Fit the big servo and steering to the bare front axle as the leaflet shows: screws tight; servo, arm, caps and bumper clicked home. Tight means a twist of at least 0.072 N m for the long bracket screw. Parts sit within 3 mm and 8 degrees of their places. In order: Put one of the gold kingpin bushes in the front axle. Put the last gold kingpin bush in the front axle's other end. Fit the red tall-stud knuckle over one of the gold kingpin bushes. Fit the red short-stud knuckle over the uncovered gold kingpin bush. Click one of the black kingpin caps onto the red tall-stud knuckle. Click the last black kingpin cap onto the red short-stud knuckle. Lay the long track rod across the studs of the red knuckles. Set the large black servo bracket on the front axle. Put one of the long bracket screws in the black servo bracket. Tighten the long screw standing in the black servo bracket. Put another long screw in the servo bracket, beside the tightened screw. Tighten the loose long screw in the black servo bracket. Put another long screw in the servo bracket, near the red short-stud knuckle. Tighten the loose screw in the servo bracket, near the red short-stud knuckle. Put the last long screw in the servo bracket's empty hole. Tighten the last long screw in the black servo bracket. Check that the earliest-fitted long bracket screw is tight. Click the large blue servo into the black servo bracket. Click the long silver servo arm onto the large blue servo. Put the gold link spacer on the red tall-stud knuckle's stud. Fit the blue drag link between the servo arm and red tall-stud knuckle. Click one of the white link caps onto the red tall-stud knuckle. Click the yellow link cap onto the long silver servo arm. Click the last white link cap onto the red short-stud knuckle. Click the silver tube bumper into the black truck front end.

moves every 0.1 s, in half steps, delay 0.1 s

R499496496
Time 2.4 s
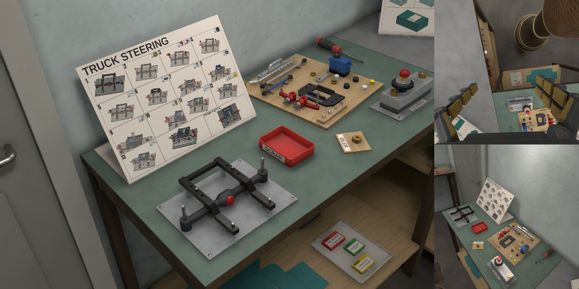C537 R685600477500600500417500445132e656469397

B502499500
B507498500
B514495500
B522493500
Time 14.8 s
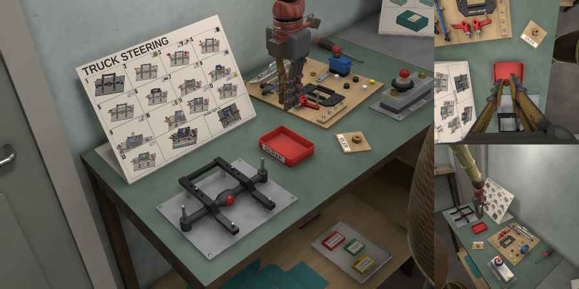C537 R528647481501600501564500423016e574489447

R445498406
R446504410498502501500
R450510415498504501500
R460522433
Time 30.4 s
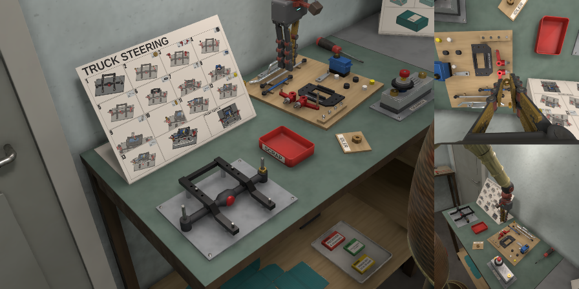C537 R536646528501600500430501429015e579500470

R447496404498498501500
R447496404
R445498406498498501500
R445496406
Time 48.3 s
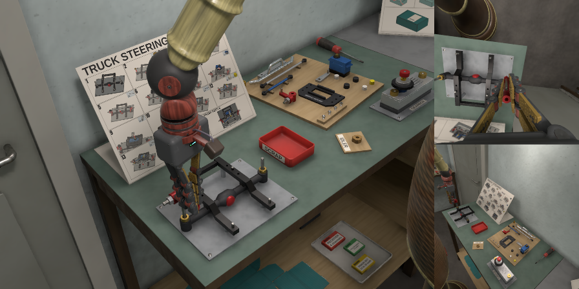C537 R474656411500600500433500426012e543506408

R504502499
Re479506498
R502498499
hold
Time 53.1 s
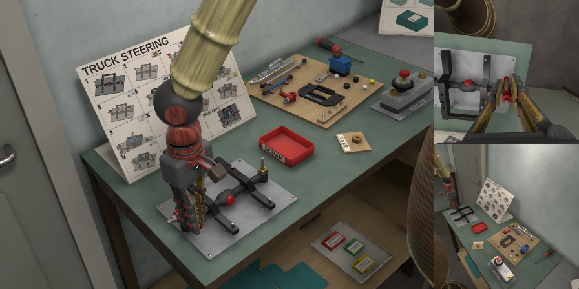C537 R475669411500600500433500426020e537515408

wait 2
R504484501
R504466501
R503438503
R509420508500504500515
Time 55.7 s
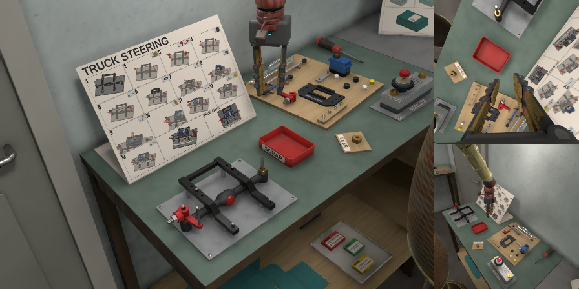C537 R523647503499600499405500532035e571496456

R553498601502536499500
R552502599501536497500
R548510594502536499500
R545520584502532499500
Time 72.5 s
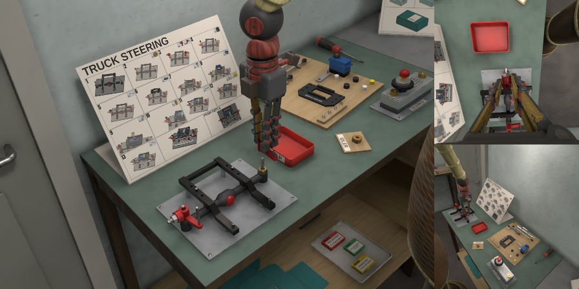C537 R513653453500600499562499422022e563494432

R504508499
R504502499
R502500499
hold
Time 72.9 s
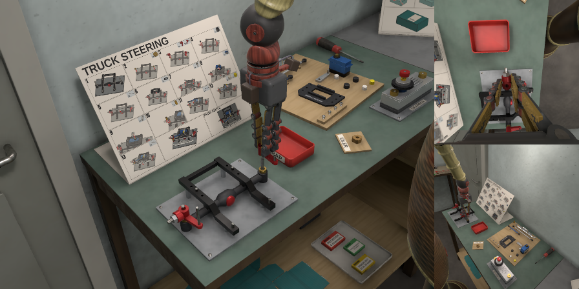C537 R513656453500600500562500422022e562495433

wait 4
R504496499
hold
hold
R502498499502500499500
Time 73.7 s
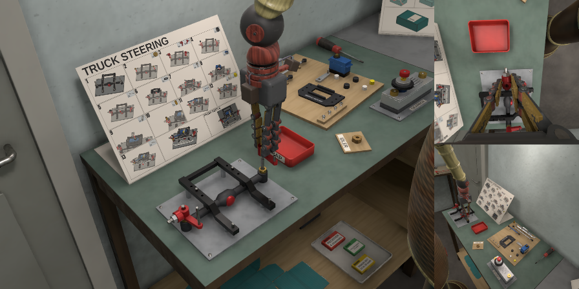C537 R513656453500600500562500422022e561496433

R502502499504502499500
R502506499504504499500
R504508499503504497500
R504506499503502497500
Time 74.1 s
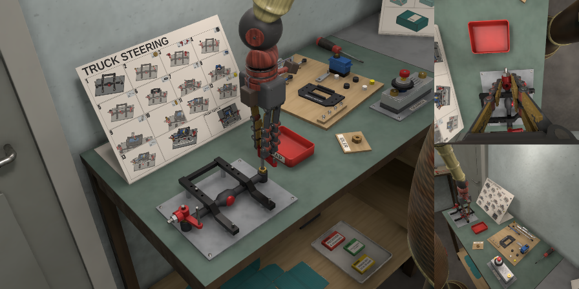C537 R513657453501600502561501421022e560496432

R504506499
R502508499
R504508499
R504508499
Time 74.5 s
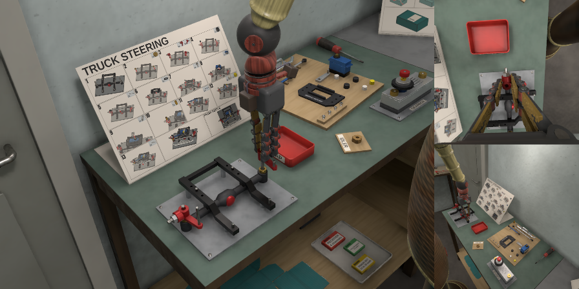C537 R513660453503600503561501421022e559498432

R504508501
R504508501
R504508501
R504508499
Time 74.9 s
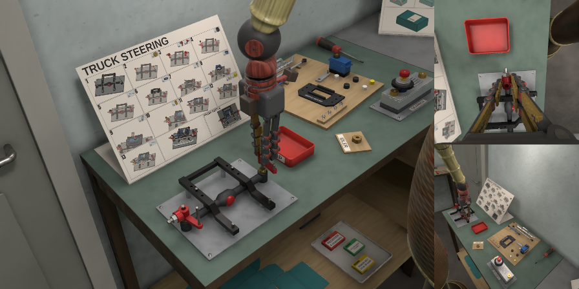C537 R513662453502600503561501420022e558500433

R504508499
R504508499
R504508501
R503508501
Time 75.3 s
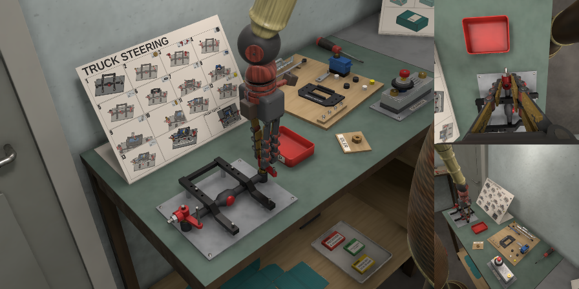C537 R513664453502600503561501420022e556502433

R504508501
R504508499
R504506499
R504504501
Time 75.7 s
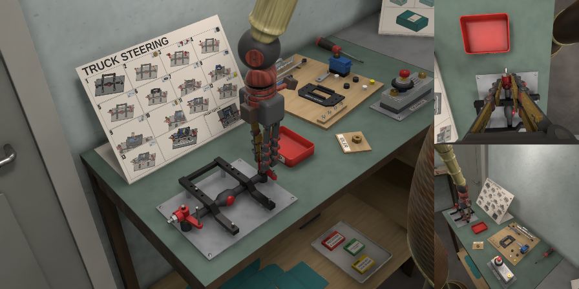C537 R513667453502600503561501420022e555503434

R504496499
hold
hold
hold
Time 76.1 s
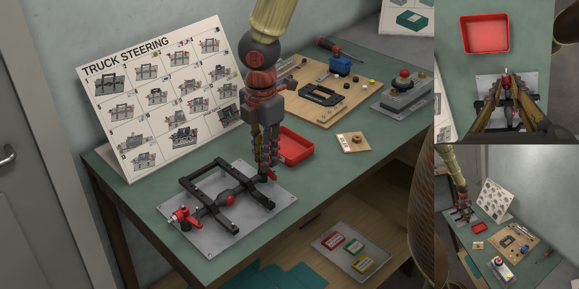C537 R513667453502600503561501420022e555504434

hold
hold
R503496501500500500510
R503496501500500500508
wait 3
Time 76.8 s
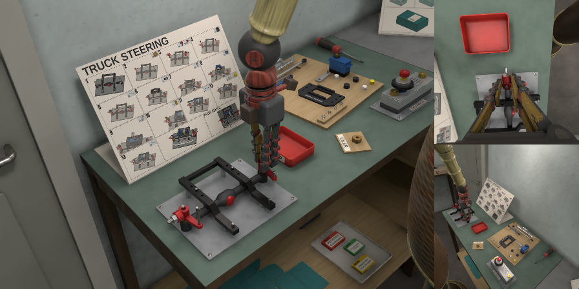C537 R513667453502600503561501420022e555504434

hold
hold
hold
hold
R504496499
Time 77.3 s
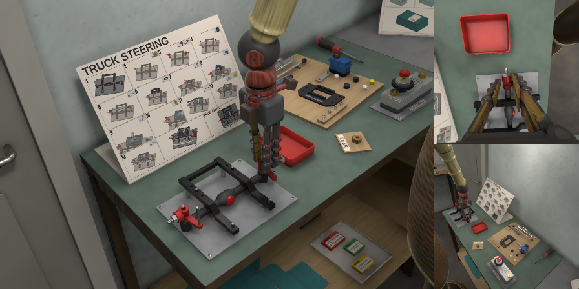C537 R513667453502600503561501420030e555504434

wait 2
R502484499
R503468501
R506442505
R517424514
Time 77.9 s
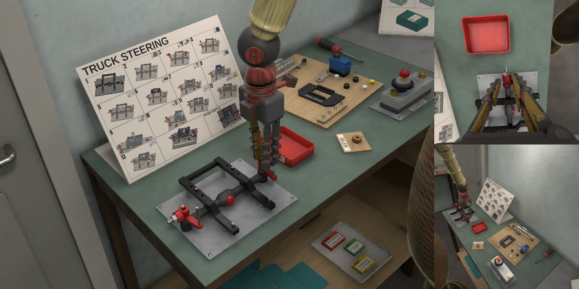C537 R513664453502600503561501420030e556502433

R530422535
R545436557
R556458577498502501500
R563478587
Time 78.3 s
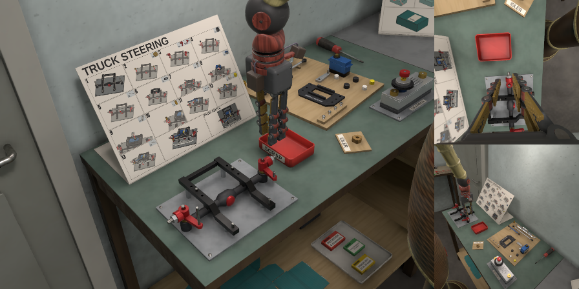C537 R518650460502600503561501420030e567491434

R566490590
R568496588
R568496588500502500500
R568496590
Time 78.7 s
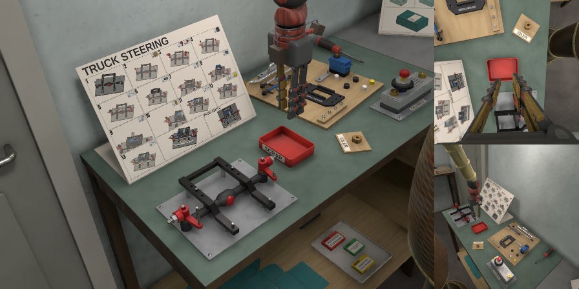C537 R534647481501600501560500420030e578489447

R568498590
R568498590502502499500
R568498590
R567498592
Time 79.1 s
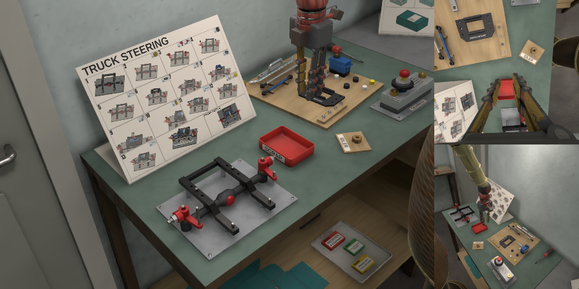C537 R546647498501600501559500419030e583490454

R568498590500500500500
R568498590500502500500
R568498590
R567498592
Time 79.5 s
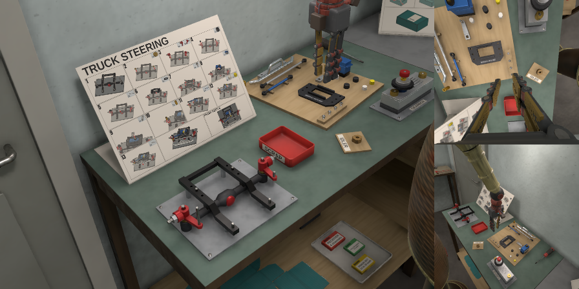C537 R560647517500600500558500419030e591492465

R566500590
R566506588500502500500
R562514585
R558522578
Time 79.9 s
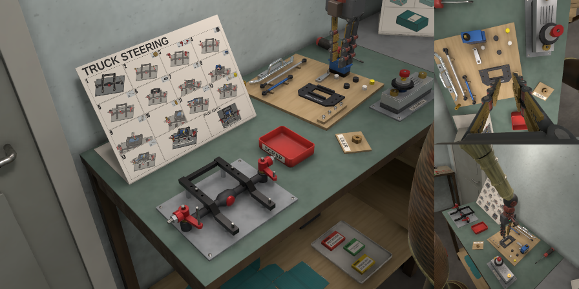C537 R574648536500600500557500418030e599497475

R545534555
R528540535
R511534515
R503524503
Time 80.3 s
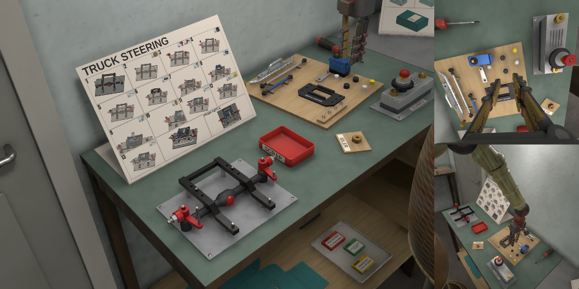C537 R584655549500600499557499418030e603505485

R499514496
R499508496
R499504498
hold
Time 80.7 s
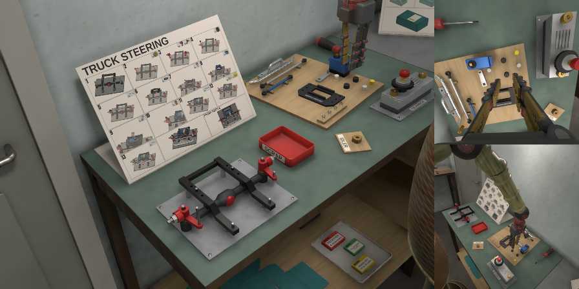C537 R584659550500600500557500418030e603508486

hold
hold
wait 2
R498498494
R496498495
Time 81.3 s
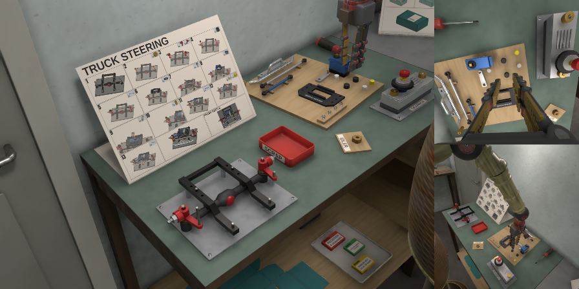C537 R584659550500600500557500418030e603508487

hold
hold
hold
R501506497
R501520497
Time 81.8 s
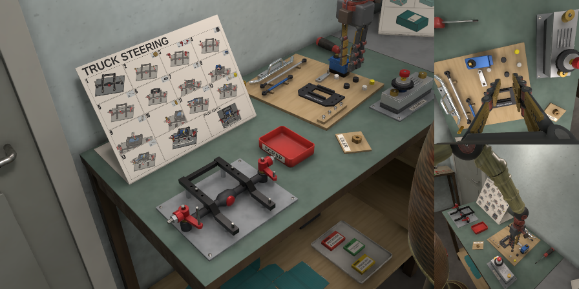C537 R584660550500600500557500418030e603508487

R501538496
R499550496
R499552498
R501544497
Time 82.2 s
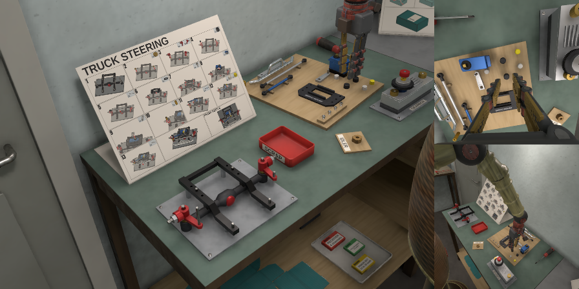C537 R584667550500600500557500418030e602514490

R501530497
R501518497
R501510497
R501506496
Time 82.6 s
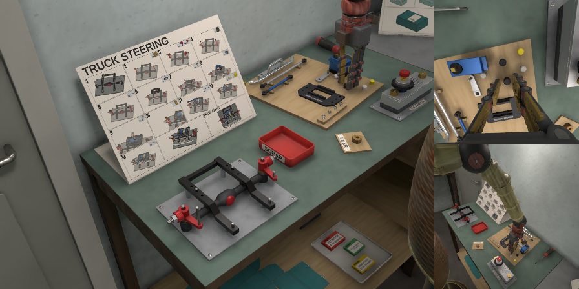C537 R584675550500600500557500418030e601519492

R499500498
R499498498
R499498498500500500470
hold
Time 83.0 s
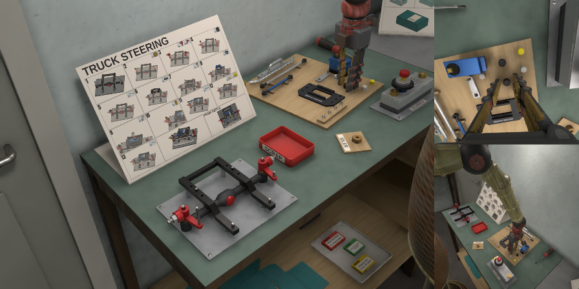C537 R584677550500600500557500418030e601520493

R499496498
hold
hold
hold
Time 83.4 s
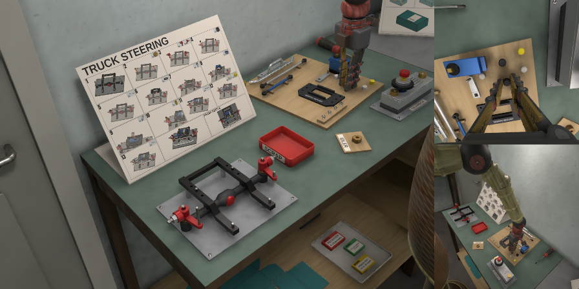C537 R584677550500600500557500418016e601520493

hold
hold
hold
hold
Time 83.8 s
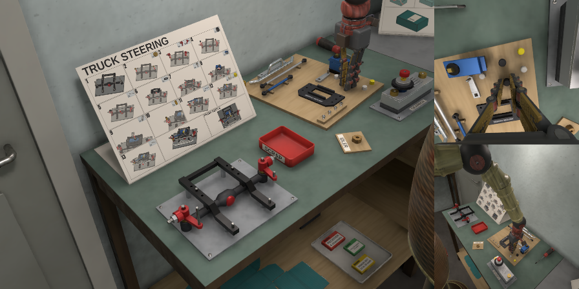C537 R584677550500600500557500418015e601520493

hold
hold
R501482497
R501466497
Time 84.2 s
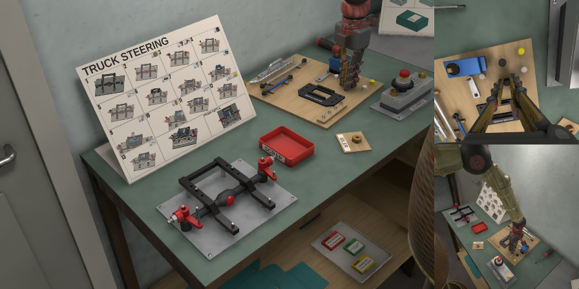C537 R584677550500600500557500418015e601520493

R499436498
R499414496
R493398490
R483400478
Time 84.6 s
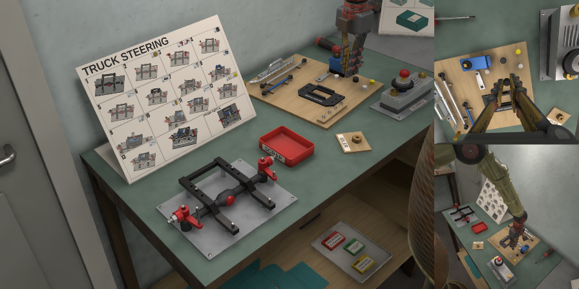C537 R584663550500600500557500418015e602512488

R463418457500502500500
R446438435
R432464419498502501500
R427480414498502501500
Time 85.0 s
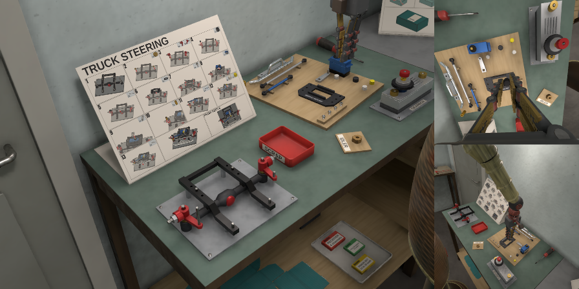C537 R575647540500600501556501417015e600498477

R426494410
R426496412498502501500
R427498410498502501500
R428498412
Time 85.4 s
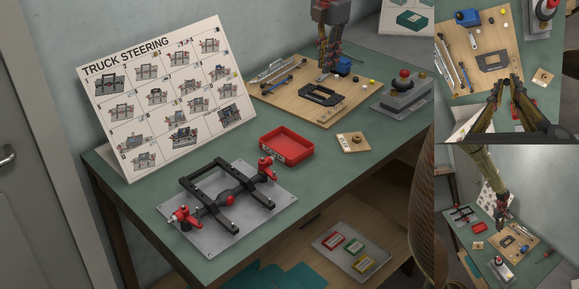C537 R559646521501600501555500416015e592493467

R427498410498502501500
R426498412
R426498412499502503500
R426498412499502503500
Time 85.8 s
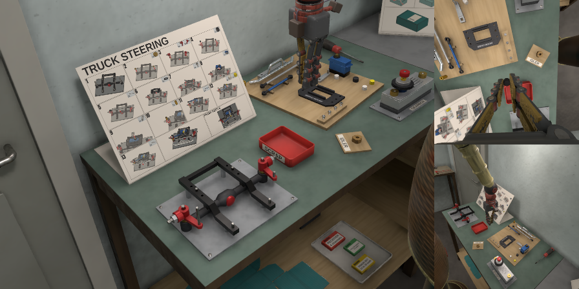C537 R543646503501600500554500416015e583491458

R429496413
R428498412498502501500
R428498412
R428498412
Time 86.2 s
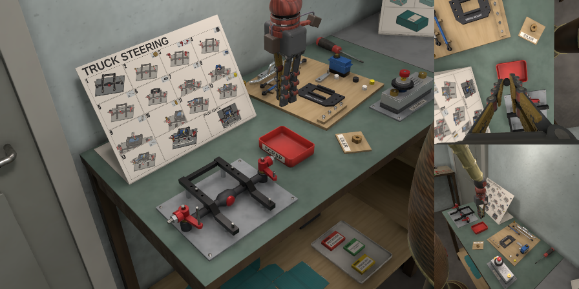C537 R526646484501600501552500415015e575491448

R429498413499502503500
R427498414
R426498412499502503500
R426498412
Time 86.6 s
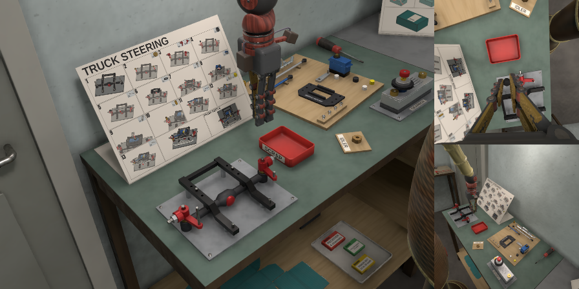C537 R511646466500600501551500414015e567492438

R426498412498502501500
R426496412
R426498412499502503500
R429498413499502503500
